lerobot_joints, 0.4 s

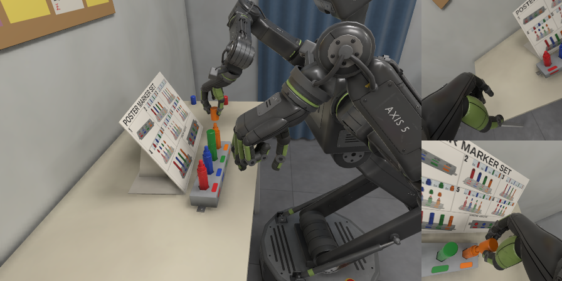R joints 127 9 -104 104 96 -99 127, 423 -20 191, 0 0 -100, 76 -65 0, 21, tips 15 28 124, 23 63 125, 7 64 125, -10 43 56, -22 42 51. L joints 130 88 -79 108 98 -103 18, 340 431 301, 0 0 -100, -100 9 0, 27, tips 15 -17 125, 15 -75 125, 6 -44 74, -10 -41 66, -21 -39 59. Torso joints 277. Base. Camera 399 817 599, 5 -85 -53, -100 0 -8
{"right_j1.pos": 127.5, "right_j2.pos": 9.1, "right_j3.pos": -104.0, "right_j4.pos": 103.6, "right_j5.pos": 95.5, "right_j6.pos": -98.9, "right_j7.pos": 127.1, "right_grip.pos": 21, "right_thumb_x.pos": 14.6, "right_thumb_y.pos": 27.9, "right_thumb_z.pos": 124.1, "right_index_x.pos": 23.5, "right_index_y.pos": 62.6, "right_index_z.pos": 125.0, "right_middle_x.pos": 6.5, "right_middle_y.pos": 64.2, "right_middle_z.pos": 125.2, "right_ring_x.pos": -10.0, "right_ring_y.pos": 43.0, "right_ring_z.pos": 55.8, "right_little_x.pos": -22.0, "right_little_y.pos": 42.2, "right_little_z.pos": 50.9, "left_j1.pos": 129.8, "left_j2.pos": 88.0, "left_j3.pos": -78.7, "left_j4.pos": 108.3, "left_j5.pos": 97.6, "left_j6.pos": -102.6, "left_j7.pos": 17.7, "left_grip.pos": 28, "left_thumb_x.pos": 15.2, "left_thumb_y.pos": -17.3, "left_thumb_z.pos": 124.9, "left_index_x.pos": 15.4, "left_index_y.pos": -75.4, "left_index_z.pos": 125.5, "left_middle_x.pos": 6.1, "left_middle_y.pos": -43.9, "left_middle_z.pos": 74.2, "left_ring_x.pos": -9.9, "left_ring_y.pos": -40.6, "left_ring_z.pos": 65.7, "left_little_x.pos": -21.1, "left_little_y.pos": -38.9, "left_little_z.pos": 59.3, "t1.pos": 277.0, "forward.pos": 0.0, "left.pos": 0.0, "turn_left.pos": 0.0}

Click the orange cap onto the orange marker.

{"right_j1.pos": 125.6, "right_j2.pos": 8.5, "right_j3.pos": -105.2, "right_j4.pos": 104.2, "right_j5.pos": 94.1, "right_j6.pos": -98.0, "right_j7.pos": 128.4, "right_grip.pos": 4, "right_thumb_x.pos": 17.6, "right_thumb_y.pos": 53.6, "right_thumb_z.pos": 115.0, "right_index_x.pos": 21.6, "right_index_y.pos": 49.4, "right_index_z.pos": 121.0, "right_middle_x.pos": 5.8, "right_middle_y.pos": 49.7, "right_middle_z.pos": 119.1, "right_ring_x.pos": -10.3, "right_ring_y.pos": 42.5, "right_ring_z.pos": 55.8, "right_little_x.pos": -21.4, "right_little_y.pos": 41.4, "right_little_z.pos": 50.7, "left_j1.pos": 129.8, "left_j2.pos": 88.0, "left_j3.pos": -78.6, "left_j4.pos": 108.3, "left_j5.pos": 97.6, "left_j6.pos": -102.6, "left_j7.pos": 17.7, "left_grip.pos": 28, "left_thumb_x.pos": 15.3, "left_thumb_y.pos": -17.4, "left_thumb_z.pos": 124.9, "left_index_x.pos": 15.3, "left_index_y.pos": -76.0, "left_index_z.pos": 125.4, "left_middle_x.pos": 6.0, "left_middle_y.pos": -44.0, "left_middle_z.pos": 74.4, "left_ring_x.pos": -10.1, "left_ring_y.pos": -40.6, "left_ring_z.pos": 65.4, "left_little_x.pos": -20.8, "left_little_y.pos": -38.8, "left_little_z.pos": 59.4, "t1.pos": 276.9, "forward.pos": 0.1, "left.pos": 0.0, "turn_left.pos": 0.0}
